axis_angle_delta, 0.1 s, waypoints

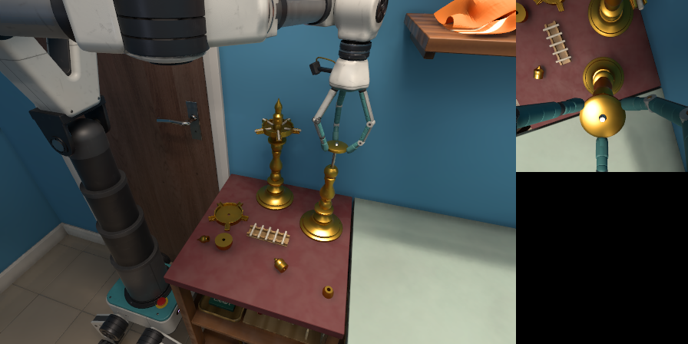R 631 155 294, 1 -2 -100, 77 64 -1, 50, tips 0 -30 198, 27 17 199, -27 16 199. Camera 619 -445 638, -24 76 -60, 95 30 -1

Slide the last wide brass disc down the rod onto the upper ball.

position: 0.0 0.0 -0.3; gripper: 3.5; thumb: -0.1 1.5 -0.3; index: -2.1 -1.0 -0.6; middle: 2.2 -1.0 -0.6
